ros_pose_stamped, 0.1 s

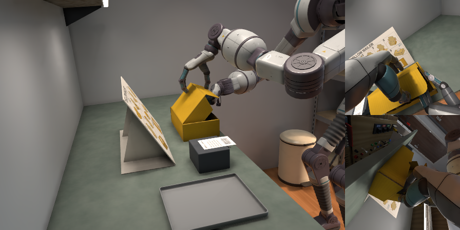R 723 -250 112, 100 -5 5, 5 100 -1, 0, tips 21 46 153, 31 63 154, 5 64 153. L 723 -180 189, -1 -1 -100, -100 5 1, 79, tips 21 -8 153, 30 -108 155, 6 -108 155. Base. Camera 1119 1006 489, -21 -92 -32, -97 25 -8
right_pose: {position: {x: 0.7229, y: -0.2503, z: 0.1118}, orientation: {x: 0.013, y: 0.690, z: -0.023, w: 0.723}}
right_gripper: {position: 0.0000}
right_thumb: {thumb_x: 0.0215, thumb_y: 0.0461, thumb_z: 0.1526}
right_index: {index_x: 0.0311, index_y: 0.0627, index_z: 0.1541}
right_middle: {middle_x: 0.0055, middle_y: 0.0642, middle_z: 0.1527}
left_pose: {position: {x: 0.7228, y: -0.1803, z: 0.1888}, orientation: {x: 0.690, y: -0.724, z: 0.001, w: 0.007}}
left_gripper: {position: 0.0788}
left_thumb: {thumb_x: 0.0211, thumb_y: -0.0084, thumb_z: 0.1525}
left_index: {index_x: 0.0299, index_y: -0.1075, index_z: 0.1548}
left_middle: {middle_x: 0.0056, middle_y: -0.1076, middle_z: 0.1547}
base: {forward: 0.0000, left: 0.0000, turn_left: 0.000}

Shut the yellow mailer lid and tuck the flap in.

right_pose: {position: {x: 0.7227, y: -0.2504, z: 0.1127}, orientation: {x: 0.013, y: 0.691, z: -0.024, w: 0.722}}
right_thumb: {thumb_x: 0.0251, thumb_y: 0.0781, thumb_z: 0.1386}
right_index: {index_x: 0.0284, index_y: 0.0410, index_z: 0.1432}
right_middle: {middle_x: 0.0062, middle_y: 0.0567, middle_z: 0.1488}
left_pose: {position: {x: 0.7313, y: -0.1810, z: 0.1719}, orientation: {x: 0.690, y: -0.724, z: 0.004, w: 0.004}}
left_gripper: {position: 0.0804}
left_thumb: {thumb_x: 0.0214, thumb_y: -0.0075, thumb_z: 0.1526}
left_index: {index_x: 0.0299, index_y: -0.1069, index_z: 0.1547}
left_middle: {middle_x: 0.0056, middle_y: -0.1070, middle_z: 0.1547}
base: {forward: 0.0000, left: 0.0001, turn_left: 0.000}
